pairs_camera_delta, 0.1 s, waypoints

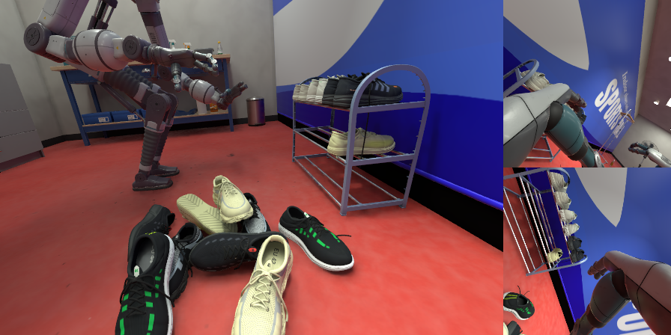R -190 -306 775, 53 76 -37, 84 -50 19, 119, tips 21 -14 152, 30 130 154, 6 130 154. L -115 -455 1326, -7 29 -95, -89 41 19, 119, tips 21 13 152, 30 -130 154, 6 -130 154. Camera 501, -8 -94 -33

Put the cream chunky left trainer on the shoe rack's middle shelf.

R: position x=+12 y=+3 z=-10 rotation rx=-10.2 ry=-1.9 rz=+6.9 thumb thumb_x=+0 thumb_y=+0 thumb_z=+0 index index_x=+0 index_y=+0 index_z=+0 middle middle_x=+0 middle_y=+0 middle_z=+0 | L: position x=+0 y=+0 z=+0
